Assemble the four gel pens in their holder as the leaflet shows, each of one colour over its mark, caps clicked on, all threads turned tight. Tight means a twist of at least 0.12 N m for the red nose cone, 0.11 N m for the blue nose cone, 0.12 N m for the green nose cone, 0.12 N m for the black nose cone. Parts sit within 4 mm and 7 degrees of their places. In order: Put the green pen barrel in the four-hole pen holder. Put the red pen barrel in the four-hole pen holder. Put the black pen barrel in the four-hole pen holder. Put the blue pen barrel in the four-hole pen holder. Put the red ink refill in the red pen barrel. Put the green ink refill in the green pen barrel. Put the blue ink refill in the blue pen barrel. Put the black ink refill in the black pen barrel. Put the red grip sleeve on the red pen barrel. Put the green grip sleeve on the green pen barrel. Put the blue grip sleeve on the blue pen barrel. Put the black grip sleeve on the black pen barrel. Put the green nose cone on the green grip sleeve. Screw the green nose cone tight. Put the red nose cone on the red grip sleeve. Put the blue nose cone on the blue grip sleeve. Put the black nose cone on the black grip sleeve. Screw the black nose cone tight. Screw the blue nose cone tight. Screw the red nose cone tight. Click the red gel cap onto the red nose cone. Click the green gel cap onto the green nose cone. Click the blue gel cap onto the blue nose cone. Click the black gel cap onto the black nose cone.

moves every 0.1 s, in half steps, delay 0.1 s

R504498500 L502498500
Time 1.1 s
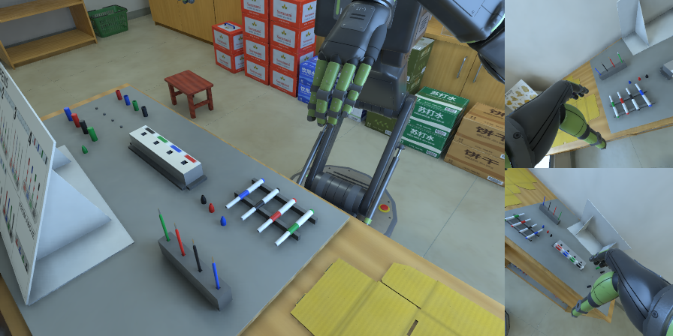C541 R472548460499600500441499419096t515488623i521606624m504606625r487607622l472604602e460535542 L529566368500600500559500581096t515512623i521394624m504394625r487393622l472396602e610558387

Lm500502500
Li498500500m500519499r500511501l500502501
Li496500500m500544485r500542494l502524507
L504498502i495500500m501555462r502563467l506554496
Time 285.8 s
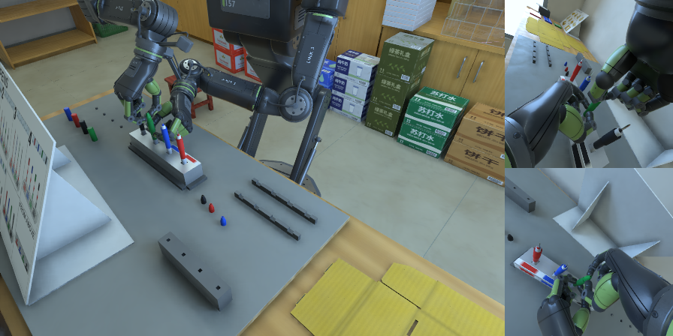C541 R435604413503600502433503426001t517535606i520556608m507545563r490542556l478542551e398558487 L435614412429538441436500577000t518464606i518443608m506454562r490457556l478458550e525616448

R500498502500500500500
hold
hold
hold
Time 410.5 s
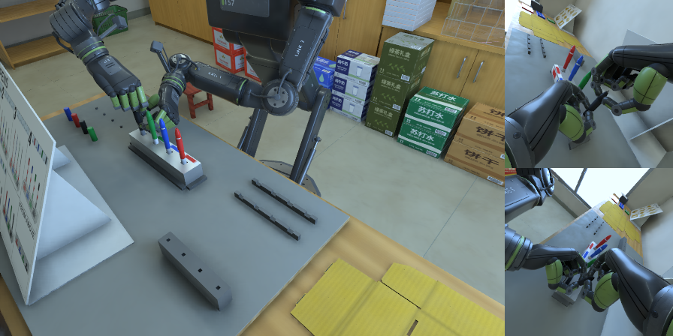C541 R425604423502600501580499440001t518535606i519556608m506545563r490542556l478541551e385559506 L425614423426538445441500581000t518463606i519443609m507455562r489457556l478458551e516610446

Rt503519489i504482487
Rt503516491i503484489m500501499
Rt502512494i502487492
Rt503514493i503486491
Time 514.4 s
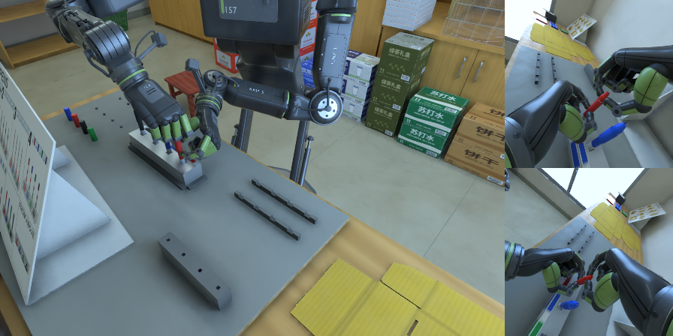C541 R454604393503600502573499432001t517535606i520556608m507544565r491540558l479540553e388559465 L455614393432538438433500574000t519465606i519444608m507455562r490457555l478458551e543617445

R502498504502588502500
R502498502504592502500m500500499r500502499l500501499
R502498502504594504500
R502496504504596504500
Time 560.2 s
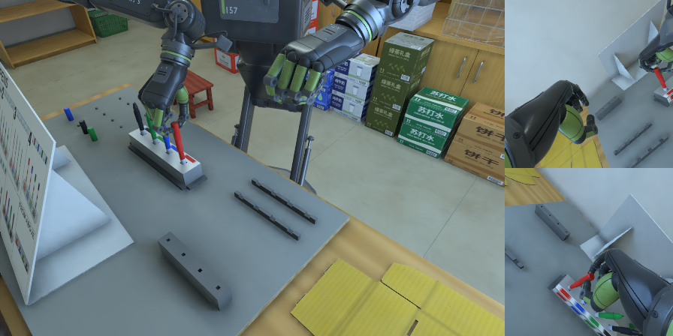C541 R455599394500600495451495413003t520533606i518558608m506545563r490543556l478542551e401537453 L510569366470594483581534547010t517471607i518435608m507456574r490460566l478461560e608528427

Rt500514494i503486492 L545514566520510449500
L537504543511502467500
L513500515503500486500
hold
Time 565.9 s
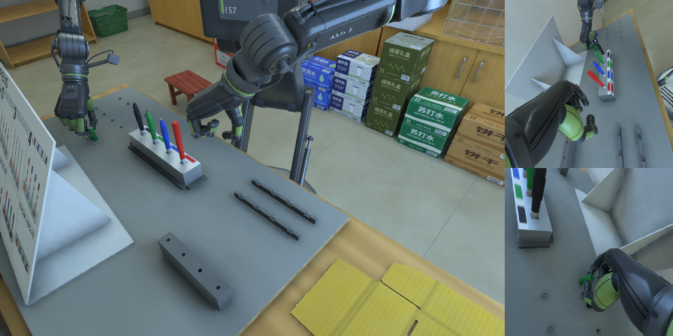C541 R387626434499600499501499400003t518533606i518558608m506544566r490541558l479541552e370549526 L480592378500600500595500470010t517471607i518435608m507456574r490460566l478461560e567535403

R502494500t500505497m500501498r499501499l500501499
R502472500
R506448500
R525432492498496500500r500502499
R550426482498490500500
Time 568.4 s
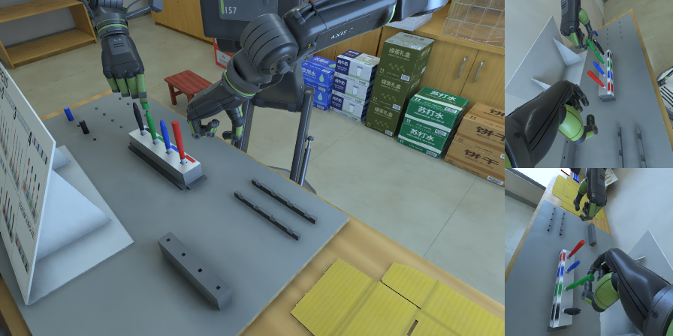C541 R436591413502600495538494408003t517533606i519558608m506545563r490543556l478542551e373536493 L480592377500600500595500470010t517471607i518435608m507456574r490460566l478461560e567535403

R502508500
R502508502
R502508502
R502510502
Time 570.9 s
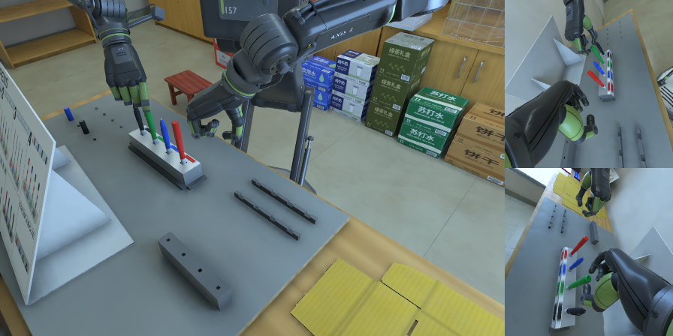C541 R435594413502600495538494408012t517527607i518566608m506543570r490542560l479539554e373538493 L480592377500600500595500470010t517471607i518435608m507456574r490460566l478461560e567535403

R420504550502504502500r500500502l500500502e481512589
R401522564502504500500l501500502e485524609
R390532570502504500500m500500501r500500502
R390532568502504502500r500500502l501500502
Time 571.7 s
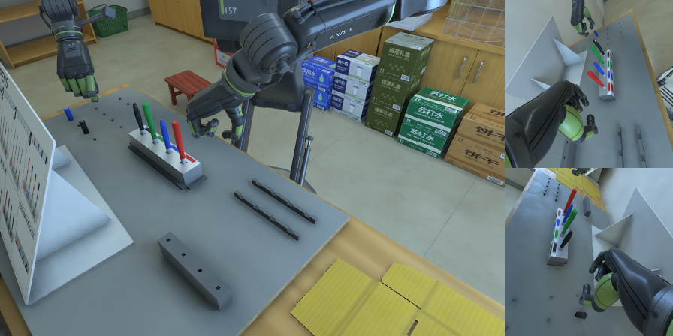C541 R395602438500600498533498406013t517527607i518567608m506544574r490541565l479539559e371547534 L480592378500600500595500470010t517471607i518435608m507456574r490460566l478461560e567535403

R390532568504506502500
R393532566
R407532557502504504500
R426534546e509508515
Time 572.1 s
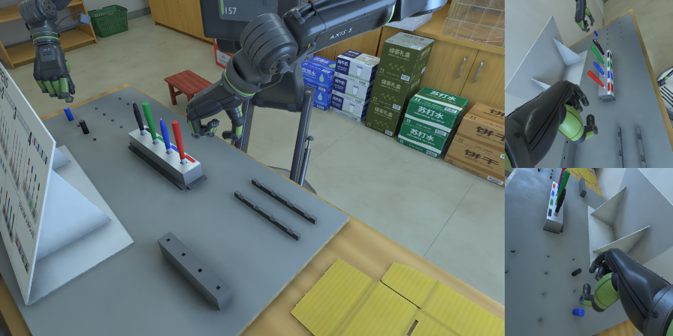C541 R371610453499600500530500404013t517527607i518567608m506544574r490540566l479539560e376549547 L480592378500600500595500470010t517471607i518435608m507456574r490460566l478461560e567535403

R458536529502502502500e502506502
R483532513e500504498
R498518502
R502504500
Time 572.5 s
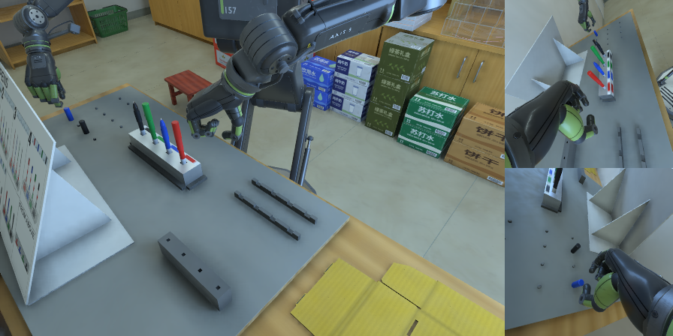C541 R361618459498600500528501404013t517527607i518567608m506544574r490540566l479539560e376551549 L480592378500600500595500470010t517471607i518435608m507456574r490460566l478461560e567535403

hold
hold
R504514504498502500500
R506532506
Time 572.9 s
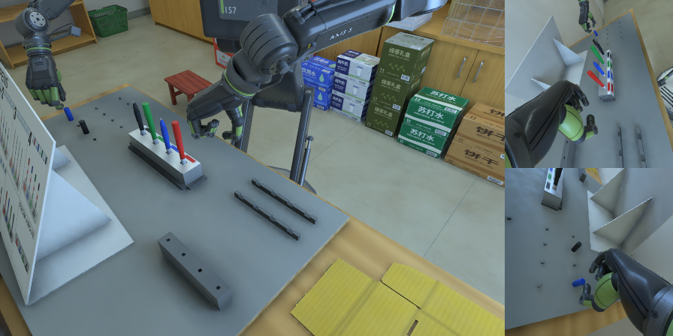C541 R360619459498600500528501404013t517527607i518567608m506544574r490540566l479539560e376551549 L480592378500600500595500470010t517471607i518435608m507456574r490460566l478461560e567535403

R504536506498502500500
R502528502t500505500i500494500
R502516502
Ri501494500
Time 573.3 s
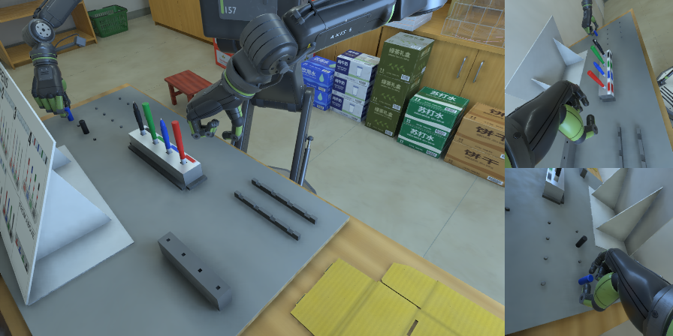C541 R361626460498600499527500404010t518529607i518564608m506544574r490540566l479539560e376550548 L480592378500600500595500470010t517471607i518435608m507456574r490460566l478461560e567535403

Rt500502500i501494500
Ri501494500
Rt500499499i500499499
Rt500501498i500498498m500500499r500500499l500500499
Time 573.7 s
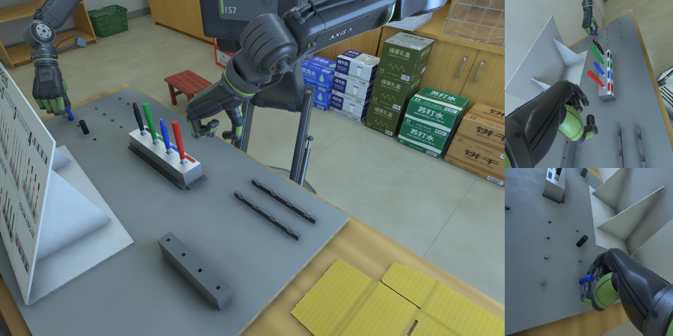C541 R361626460498600499527500404005t517531607i519558609m506544574r490540566l479539560e376550548 L480592378500600500595500470010t517471607i518435608m507456574r490460566l478461560e567535403

Rt501505497i501496497m500500497r500500497l501500497
Rt501506497i501494497
Rm500500497r500500497l501501497
Rt500505498i501493497m500500497r500500497l501500497
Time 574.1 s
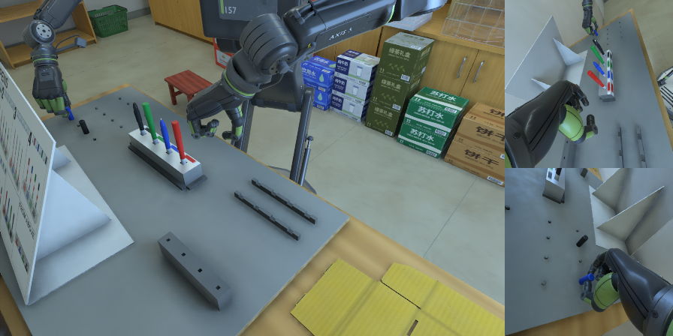C541 R361626460498600499527500404003t518533605i519558608m507544572r490540563l479539557e376550548 L480592377500600500595500470010t517471607i518435608m507456574r490460566l478461560e567535403

Rt500502499i501495498m500500497l500500498
Rt500501500i501496499m500500497r500500497l500500498
Rm500500497r500501498
Rl500501499
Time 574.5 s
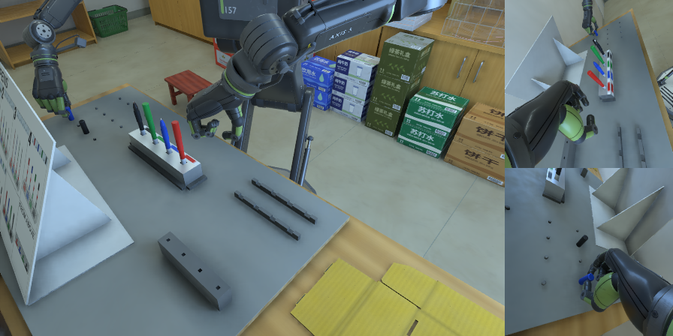C541 R361626460498600499527500404003t518533606i519559608m507544568r490540560l479539555e376550548 L480592378500600500595500470010t517471607i518435608m507456574r490460566l478461560e567535403

Ri500495498r500502499
hold
hold
hold
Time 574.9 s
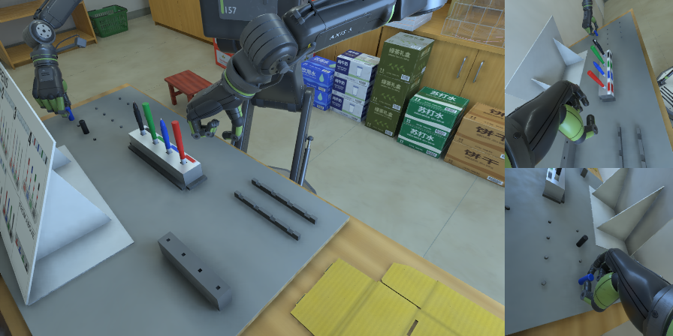C541 R361626460498600499527500404003t518533607i518558609m507544566r490542559l479540553e376550548 L480592378500600500595500470010t517471607i518435608m507456574r490460566l478461560e567535403

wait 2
R502474500
R506450498
R519434491
R536430481
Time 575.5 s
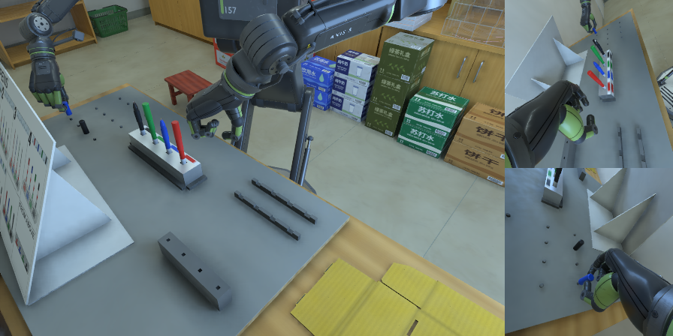C541 R361620460498600499527500404003t518533607i518558609m507544566r490542559l479540553e377550549 L480592378500600500595500470010t517471607i518435608m507456574r490460566l478461560e567535403

R561428463
R582428446
R593428439
R595428441500500498500t499502498i501495497
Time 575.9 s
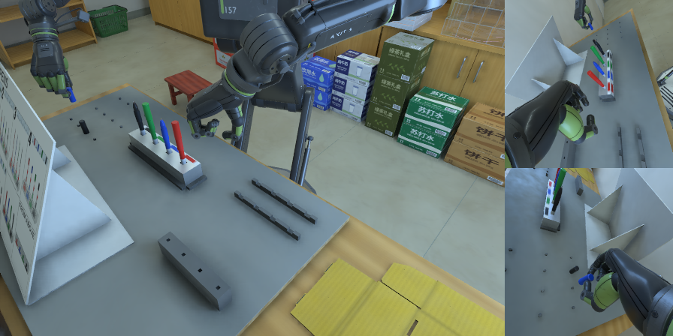C541 R375605450498600499527500404003t518533607i518558609m507544566r490542559l479540553e376549548 L480592378500600500595500470010t517471607i518435608m507456574r490460566l478461560e567535403

R595430441498500498500
R595432441t499501499
R597440441
R599450440498500498500e485470411
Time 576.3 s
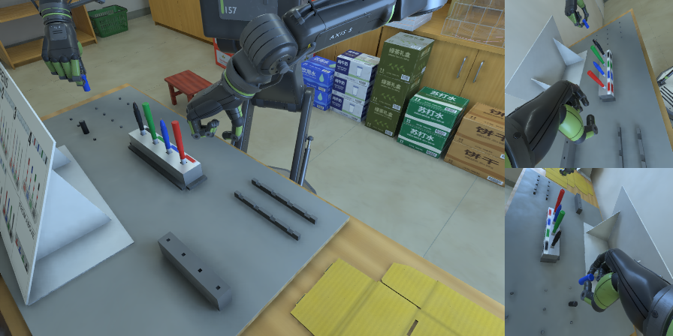C541 R395591437499600498527498404003t518533606i518558608m507544566r490542559l479540553e372546536 L480592378500600500595500470010t517471607i518435608m507456574r490460566l478461560e567535403

R603462436e490464397
R604474432e497458389
R608488432
R610494430498502500500i501496498
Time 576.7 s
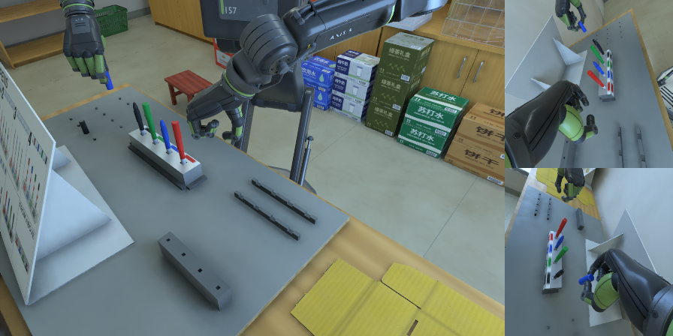C541 R416584422500600497527498404003t517533607i518558608m507544566r490542559l479540553e369539514 L480592377500600500595500470010t517471607i518435608m507456574r490460566l478461560e567535403

R610498432t500502499
R605500434496500500500t500503498i501495497m500501499l500501499
R589508445i501494497m500501498r499501499e540484403
R565518459t500504498i501493497m500501498r499501498l500501498
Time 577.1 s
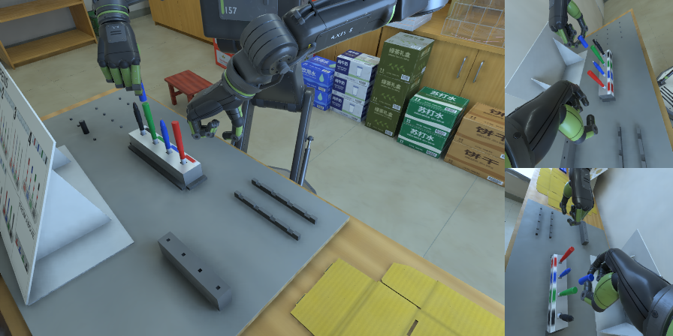C541 R439584407500600496527496404003t517533606i518558608m507544566r490542558l478541553e375533487 L480592377500600500595500470010t517471607i518435608m507456574r490460566l478461560e567535403

R536526479t500505497i501493496m500500498
R514528495498500498500t500504498
R502518502t500503498i501494497m500500499r500500499
Rt500501499i501496498
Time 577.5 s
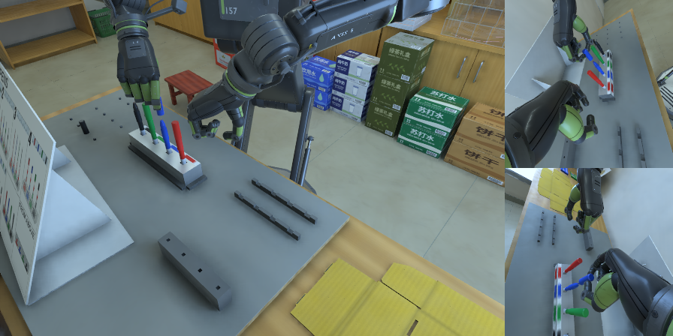C541 R446590403501600496527496404003t517533606i518558608m507545563r490543557l478541551e380534477 L480592377500600500595500470010t517471607i518435608m507456574r490460566l478461560e568535403

Rm500500501r500500501l501500501
Rm500500502
Rt500502498i501495497
R500502502500500498500t500504498i501493496
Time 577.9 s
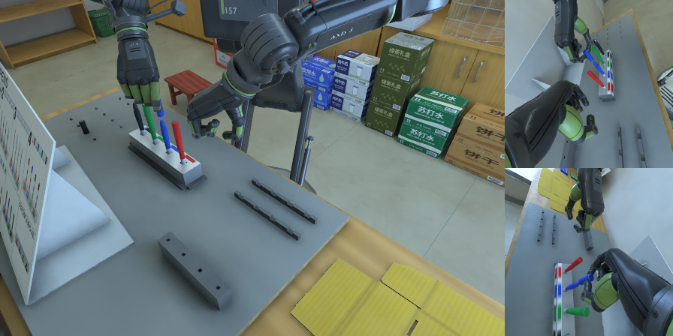C541 R446590403501600495527495404003t518533606i519558608m507545564r490543557l479541552e380534477 L480592377500600500595500470010t517471607i518435608m507456574r490460566l478461560e568535403

R498506504500500496500m500500499r500500499l500500499
R498508504
R500508502m500500498
R500508500
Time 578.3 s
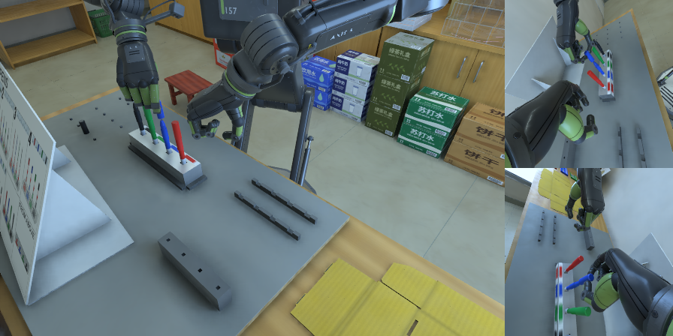C541 R446592403503600496527495404003t517533606i518558608m507545564r490543557l478541552e379535478 L480592377500600500595500470010t517471607i518435608m507456574r490460566l478461560e568535403

R500510500
R502510502
R502508502
R502508502
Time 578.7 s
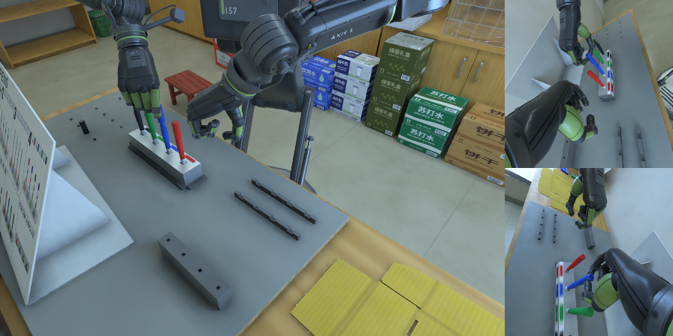C541 R446594403503600496527495404003t517533606i518558608m507545563r490542557l478541551e379537477 L480592377500600500595500470010t517471607i518435608m507456574r490460566l478461560e568535403

R500510502
R500510502
R502508502
R502508502
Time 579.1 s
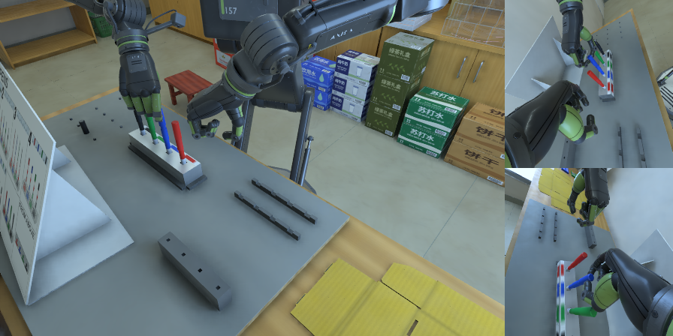C541 R445596403503600496527495404003t517533606i518558608m507545563r490542557l478541551e379538477 L480592377500600500595500470010t517471607i518435608m507456574r490460566l478461560e568535403

R502510502
R500510502
R500508502
R500510502t500505497i501492496r500501499
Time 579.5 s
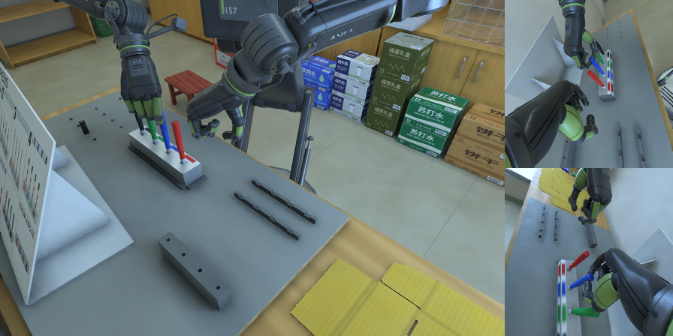C541 R446598403503600495527495404003t518533606i518558608m507545563r490542557l478541551e379539477 L480592377500600500595500470010t517471607i518435608m507456574r490460566l478461560e568535403

R500512502t501507497i502491496
Rt501508496i502490495
Rt501509495i503488494
Rt500511495i502487493
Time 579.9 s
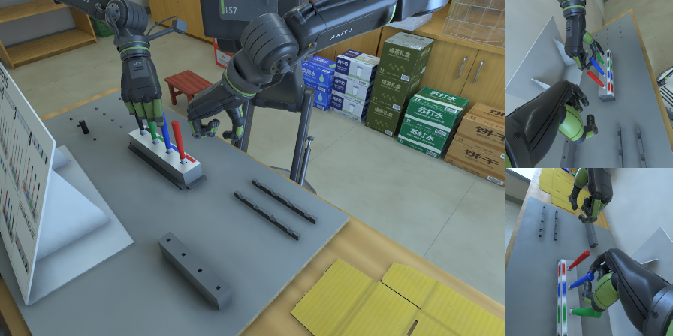C541 R446599403503600495527495404003t518533606i519558608m507545563r490543556l478541551e379540477 L480592377500600500595500470010t517471607i518435608m507456574r490460566l478461560e567535403

Rt500512494i500486492
Rt502512494
hold
Ri500486491
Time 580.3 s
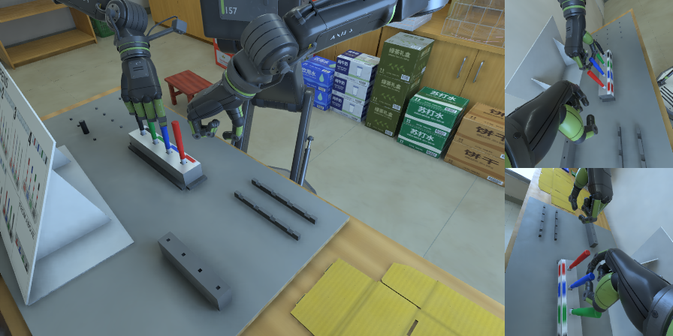C541 R446599403503600495527495404002t515534606i521558608m507545563r490543556l478541551e379540477 L480592377500600500595500470010t517471607i518435608m507456574r490460566l478461560e567535403

hold
hold
hold
R500504504t502507496i502491495
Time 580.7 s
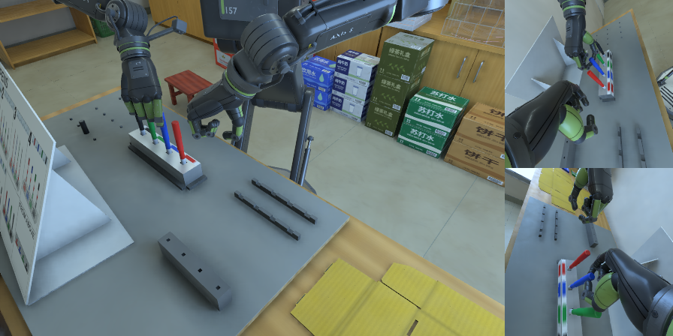C541 R446599403503600495527495404003t517534606i518558608m507545563r490543556l478541551e379540477 L480592377500600500595500470010t517471607i518435608m507456574r490460566l478461560e567535403

R500502504t500501499i500498499
Rt500498500i500502500
Rt499495501i499504500
R502500502t499493501i499507500m500500502r500499501l500499501
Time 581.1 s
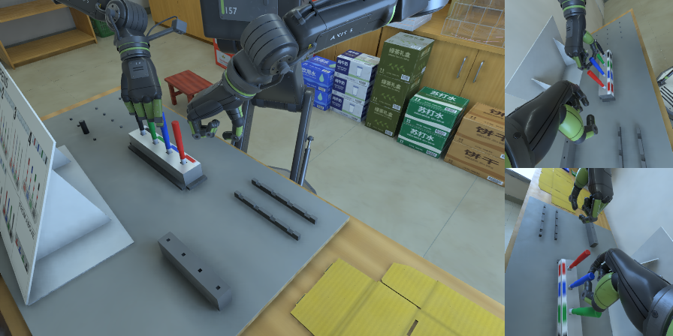C541 R445599403503600496527495404004t517533606i518560608m507545563r490543556l478541551e379540477 L480592377500600500595500470010t517471607i518435608m507456574r490460566l478461560e567535403

R502494502t500495500i499506500m500499506r500500503l500499504
R502476502t501499500r500499504l500499503
R496458504t501500500i500502500m500500506r500499503l501499506
R479454514500498500500m500500506r500497504e492474523
